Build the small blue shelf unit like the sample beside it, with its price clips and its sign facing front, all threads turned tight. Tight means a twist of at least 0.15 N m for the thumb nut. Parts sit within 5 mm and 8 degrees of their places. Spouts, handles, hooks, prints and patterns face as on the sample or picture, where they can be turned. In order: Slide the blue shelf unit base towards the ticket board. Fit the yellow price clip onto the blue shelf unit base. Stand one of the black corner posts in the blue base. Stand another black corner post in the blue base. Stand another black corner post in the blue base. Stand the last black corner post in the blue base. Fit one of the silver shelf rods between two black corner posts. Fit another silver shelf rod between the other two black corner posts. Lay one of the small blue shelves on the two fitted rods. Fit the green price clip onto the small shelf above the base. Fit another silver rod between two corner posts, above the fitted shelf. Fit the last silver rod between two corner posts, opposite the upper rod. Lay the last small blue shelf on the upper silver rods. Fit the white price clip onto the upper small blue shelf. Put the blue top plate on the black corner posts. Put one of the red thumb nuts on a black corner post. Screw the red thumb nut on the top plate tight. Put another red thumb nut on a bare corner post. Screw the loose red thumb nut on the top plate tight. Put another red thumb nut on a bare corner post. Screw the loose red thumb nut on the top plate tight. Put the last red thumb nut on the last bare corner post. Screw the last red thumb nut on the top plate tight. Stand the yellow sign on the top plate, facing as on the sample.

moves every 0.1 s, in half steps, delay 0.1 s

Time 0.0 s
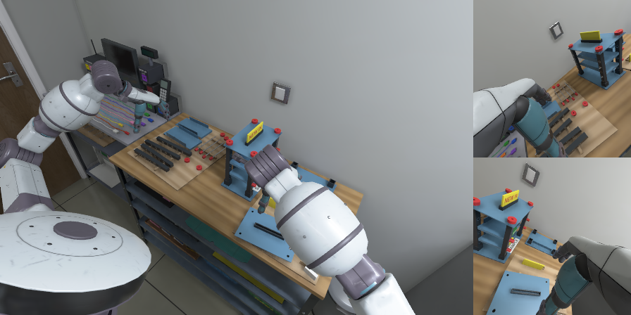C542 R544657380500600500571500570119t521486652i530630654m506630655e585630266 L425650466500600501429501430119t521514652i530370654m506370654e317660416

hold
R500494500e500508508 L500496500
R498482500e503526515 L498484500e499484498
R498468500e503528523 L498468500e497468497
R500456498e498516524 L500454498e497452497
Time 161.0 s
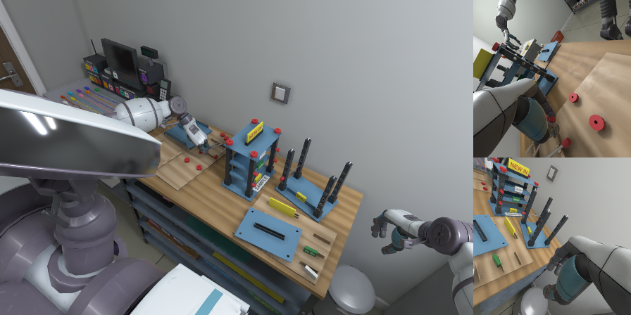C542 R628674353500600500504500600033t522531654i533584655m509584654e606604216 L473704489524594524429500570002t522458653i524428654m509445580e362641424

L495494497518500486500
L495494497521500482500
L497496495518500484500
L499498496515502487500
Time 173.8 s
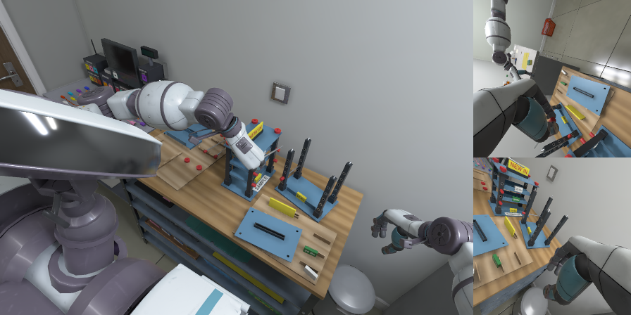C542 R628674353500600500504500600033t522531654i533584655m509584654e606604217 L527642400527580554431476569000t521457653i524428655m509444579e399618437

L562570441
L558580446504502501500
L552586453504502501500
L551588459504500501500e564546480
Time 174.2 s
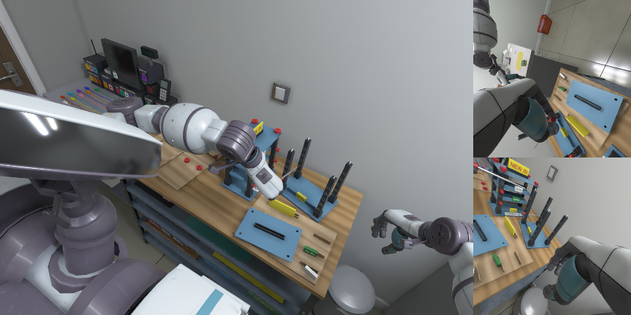C542 R628674353500600500504500600033t522531654i533584655m509584654e606604217 L540657387525579557432473568000t521457653i524428655m509444579e419626435

L551592461504500501500e559548477
L550594463e556552474
L550594465502502500500t505476492m500500499
L553594469502502500500
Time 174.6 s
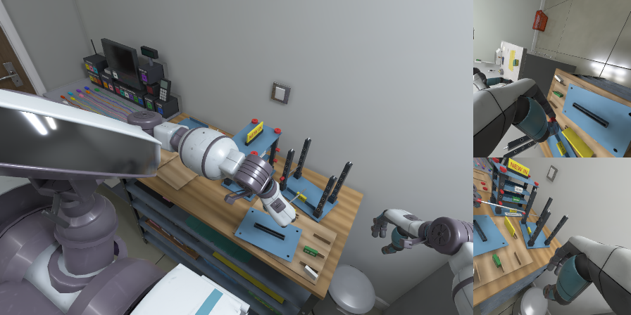C542 R628674353500600500504500600033t522531654i533584655m509584654e606604217 L551676378524577559432470567000t521457653i524428655m509444579e433636431

L557588477504502501500
L555572495
L549550512
L527526515
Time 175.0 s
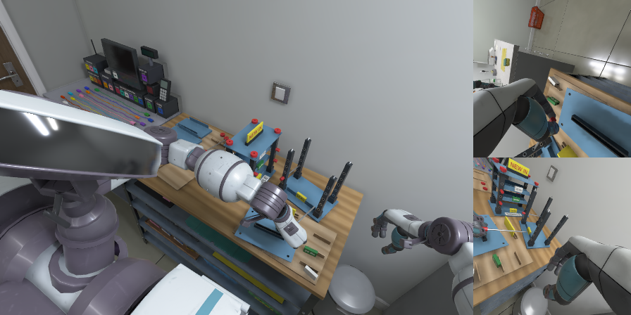C542 R628674353500600500504500600033t522531654i533584655m509584654e606605216 L563694373523577560433467567000t522457653i524428655m509444578e444646424

L508508508
hold
hold
hold
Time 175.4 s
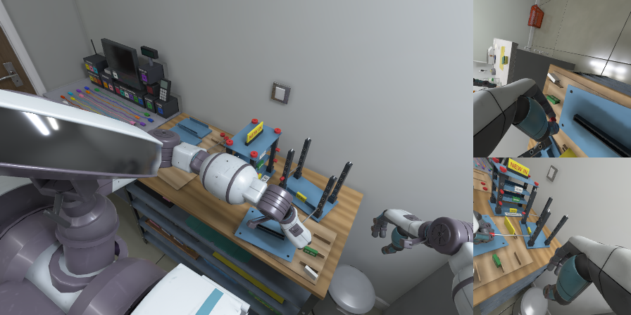C542 R628674353500600500504500600033t522531654i533584655m509584654e606604216 L567698375523577560433468567000t522457653i524428655m509444578e445647423

hold
hold
hold
L505500505502500499500
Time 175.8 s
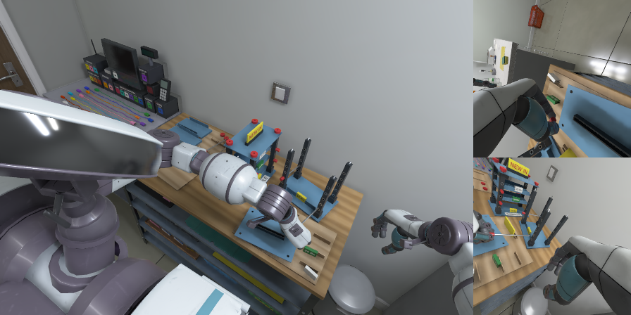C542 R628674353500600500504500600033t522531654i533584655m509584654e606605216 L567698375523577560433468567000t522457653i524428655m509444578e445648423

L511500513505500497500
L513502515
L513502513502500499500
L513500513
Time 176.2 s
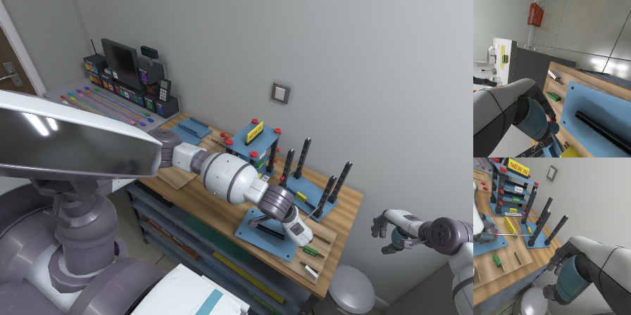C542 R628674353500600500504500600033t522531654i533584655m509584654e606605216 L569698378524575561433467566000t522457653i524428655m509444578e446647423

L514498512
hold
L501500502
L500500502
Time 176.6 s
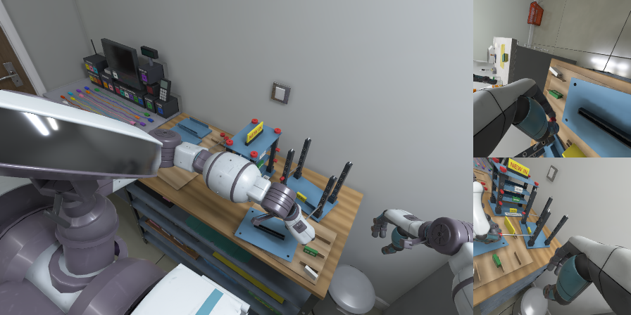C542 R628674353500600500504500600033t522531654i533584655m509584654e606605216 L571698380524575562433467566000t522457653i524428655m509444578e447647422

hold
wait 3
L517500516
L533500533500502500500e515484499
L542500539
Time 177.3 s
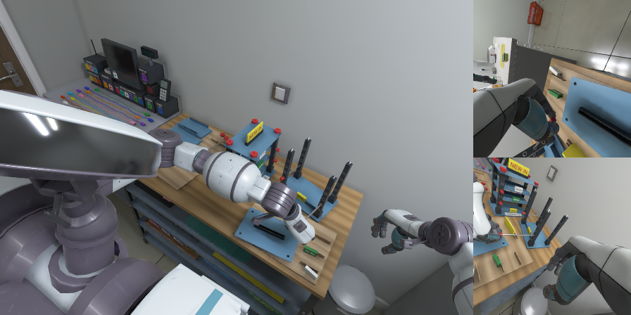C542 R628674353500600500504500600033t522531654i533584655m509584654e606605216 L572698381524575562433467566000t522457653i524428655m509444578e447647422

L542500539
L542500539
L542498539
L540498538
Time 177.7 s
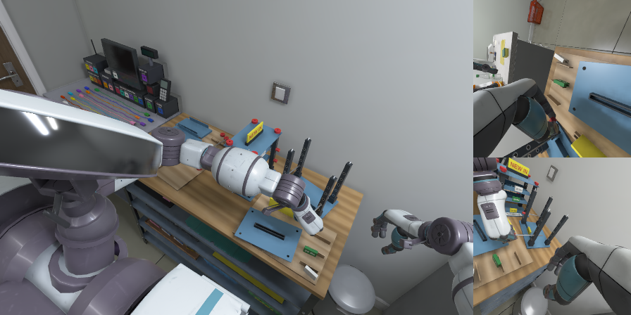C542 R628674353500600500504500600033t522531654i533584655m509584654e606604216 L582698390525575562433467567000t522457653i524428655m509444578e451644422

L535500533
L522498520
hold
L500498500
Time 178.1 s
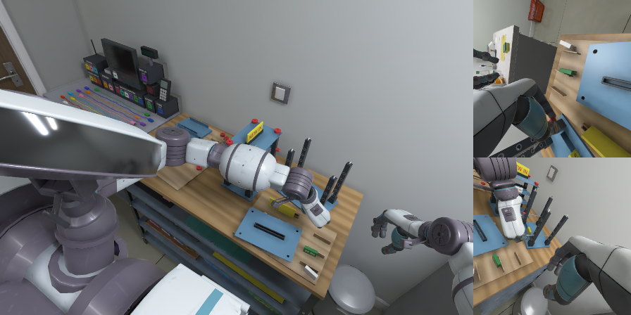C542 R628674353500600500504500600033t522531654i533584655m509584654e606604216 L589698396525575561433467567000t522457653i524428655m509444578e455643420

hold
hold
hold
hold
L505500505500502500500
